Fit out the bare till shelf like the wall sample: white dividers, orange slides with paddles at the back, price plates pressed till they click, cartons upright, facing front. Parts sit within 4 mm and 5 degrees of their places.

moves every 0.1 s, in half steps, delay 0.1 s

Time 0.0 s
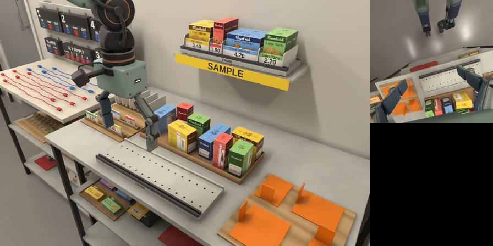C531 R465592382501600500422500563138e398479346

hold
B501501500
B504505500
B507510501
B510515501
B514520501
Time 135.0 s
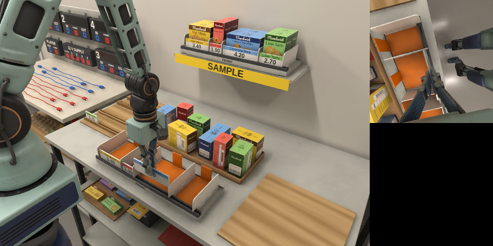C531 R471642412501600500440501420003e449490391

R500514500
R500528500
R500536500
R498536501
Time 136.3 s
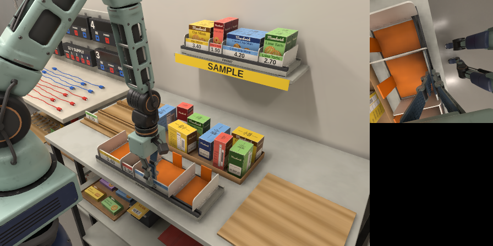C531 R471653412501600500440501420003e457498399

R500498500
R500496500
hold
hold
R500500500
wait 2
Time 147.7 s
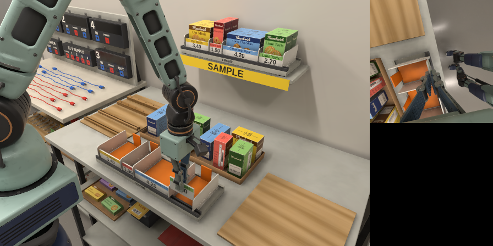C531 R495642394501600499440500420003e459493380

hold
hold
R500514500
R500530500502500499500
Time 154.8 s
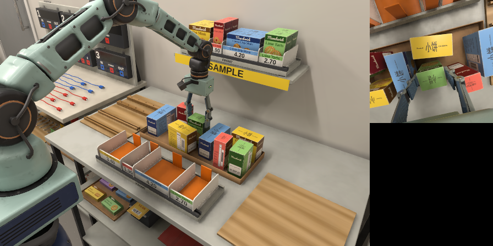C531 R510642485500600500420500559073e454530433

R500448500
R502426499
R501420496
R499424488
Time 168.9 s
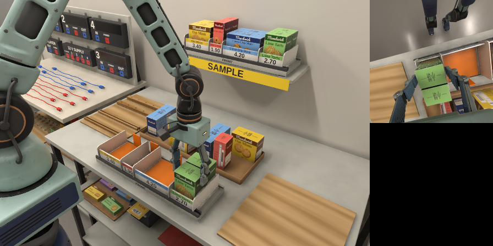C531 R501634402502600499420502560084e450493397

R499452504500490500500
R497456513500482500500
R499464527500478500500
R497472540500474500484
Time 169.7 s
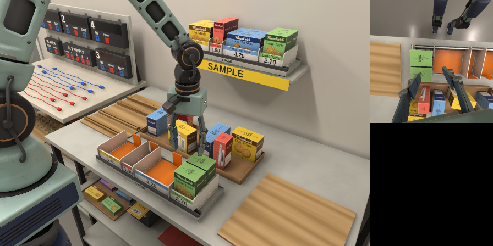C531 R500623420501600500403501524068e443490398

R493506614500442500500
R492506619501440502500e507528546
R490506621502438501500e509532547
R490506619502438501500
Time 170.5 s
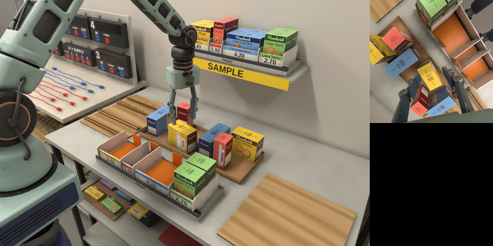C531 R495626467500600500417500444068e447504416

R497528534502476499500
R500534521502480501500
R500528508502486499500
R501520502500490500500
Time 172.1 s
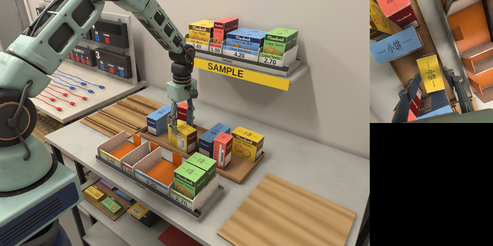C531 R495643474500600500428500430068e453515423

R500510500
hold
hold
R500494500
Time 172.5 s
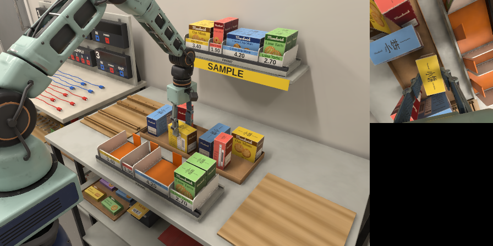C531 R495644474500600500428500430054e453516424

R500476500
R500454500500506500500
R496444499500526500500
R491448496500548500500
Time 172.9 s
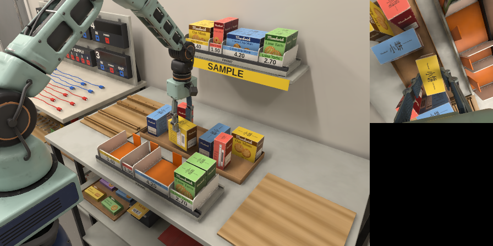C531 R494636473500600500422500437054e451511421

R479456493498562499500
R469460492498570501500
R460464490498574501500e446470501
R457470487498574501500
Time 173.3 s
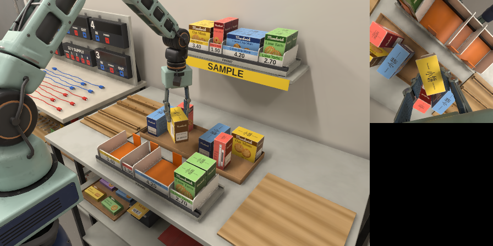C531 R488627472500600500401500483054e441504421

R453476486498576501500
R453480486498576499500
R451482487498574499500
R451482487500574500500
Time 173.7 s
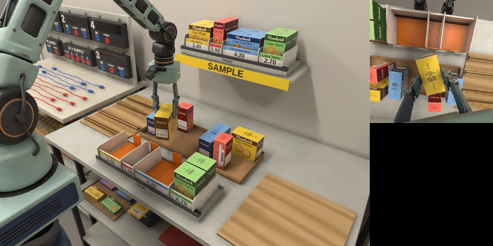C531 R477622469500600500408500540054e429498419

R450482485500574500500
R450482485498576501500
R451484487498574501500
R451484487498576501500e448484492
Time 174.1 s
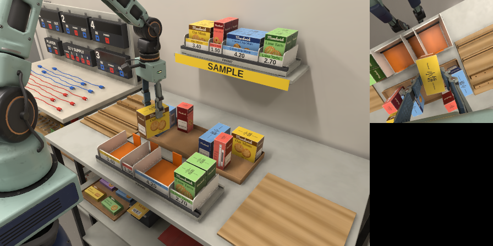C531 R466619465500600500444500583054e419494416

R451482487498576501500
R449482487498574501500
R450484485500574500500
R452486484499574498500
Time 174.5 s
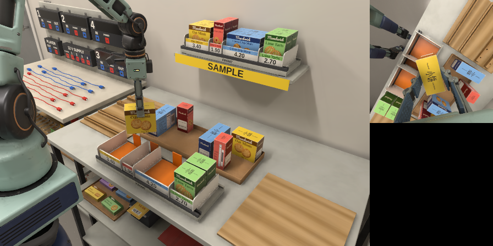C531 R456615462500600500497500600054e409490413

R455496488498568501500
R462510492498560501500
R476526494498556501500
R484534494498552501500
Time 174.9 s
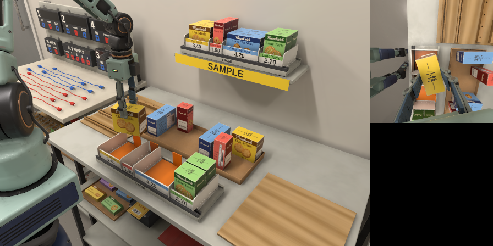C531 R447617460500600500544500590054e402490412

R493530498500536500500
R498522499500518500500
R499512498500506500500
R500506500
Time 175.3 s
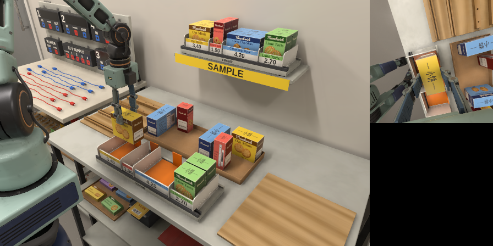C531 R446622460500600500560500580054e400492416

R500502500
R500500500500500500500
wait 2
R501516502501500498500e493510510
R499534504503500495500
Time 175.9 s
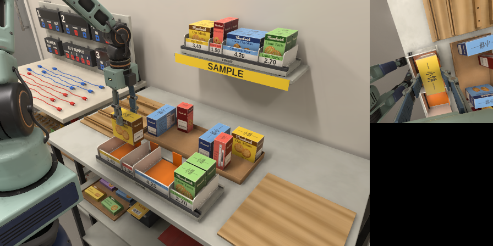C531 R446624460500600500560500580054e400493417

R500548506
R501552504
R503546503
R501536502
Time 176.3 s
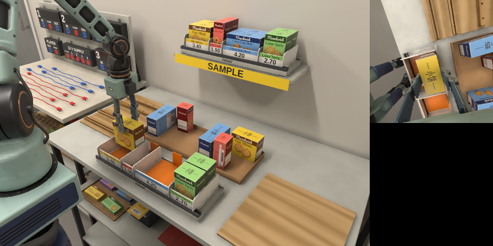C531 R446634461502600501560498580054e401499423

R500524500
R500516500
R500512500
R500508500
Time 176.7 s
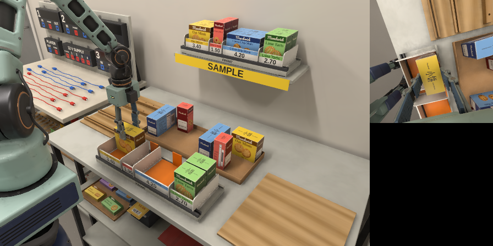C531 R447639461502600501560498580054e402501426

hold
hold
R500500500
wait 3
R500500500500500500509
hold
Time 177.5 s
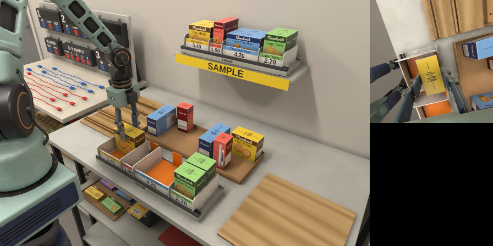C531 R447639461502600501560498580055e403501426

hold
hold
R500492500
R500472500
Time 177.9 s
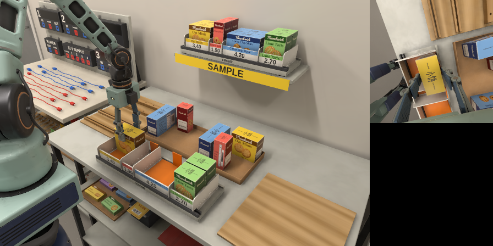C531 R447639461502600501560498580063e402501426

R502456499500496500500
R508450498500490500500
R518454499499484498500
R537462500498480499500
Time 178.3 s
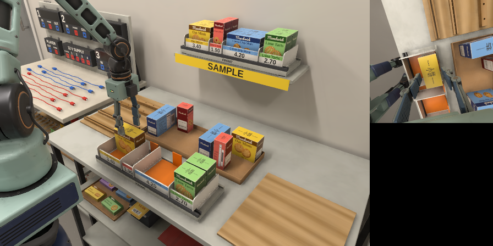C531 R448630461502600501555498583063e402495419

R556474499498476499540
R581488498498470499540
R597498498499462496540
R612504498499458496540
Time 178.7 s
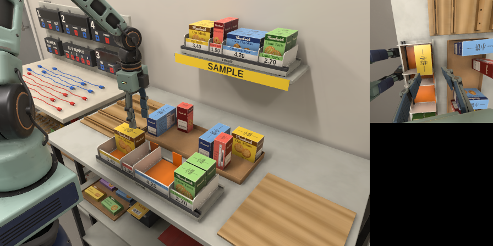C531 R465625461504600500533498594081e411496421

R619504496498454494538
R621504495498454494500
R619504496501454496500
R622504497501454496500
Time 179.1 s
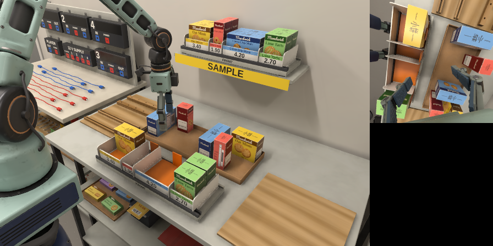C531 R488626460507600500503499600119e428501423

R622504497502454493500
R620504498502454493500e576534495
R620504498503456495500
R622506497503454495500
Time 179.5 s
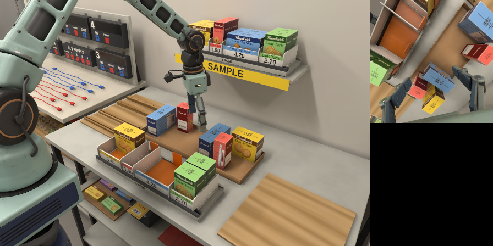C531 R515627459510599504468500595119e446509422

R622506497504454493500
R615504497504456493500
R603506498505460495500
R583514500505466496500
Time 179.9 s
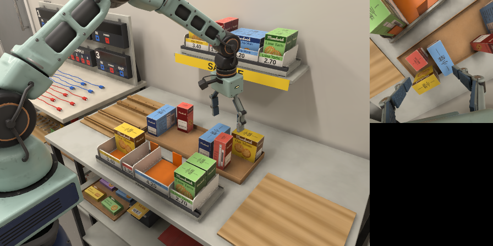C531 R541628459511599509438500579119e465521417

R561522502503474497500
R539530506503480497500
R522532506503486497500
R509526504501492498500
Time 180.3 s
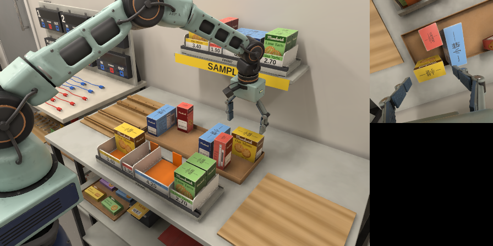C531 R553633460510599513424499565119e474531415

R505516503501496498500
R501510504
R501504502500498500500
R498502501
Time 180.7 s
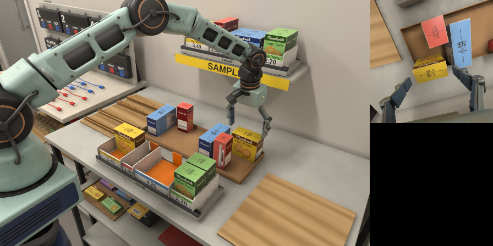C531 R554637460511599513422500563119e475532415

R500500500
hold
hold
R502514501
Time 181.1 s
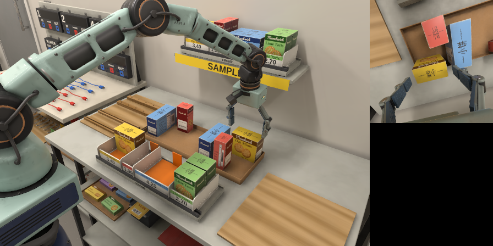C531 R554637460510599513422500562119e475532415

R507528502501502498500
R507536504
R505534503500500500500
R503526503
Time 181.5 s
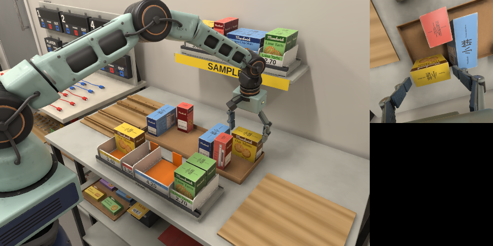C531 R555644461511598514422500563119e476537416

R502518501500500500483
hold
hold
R500500500
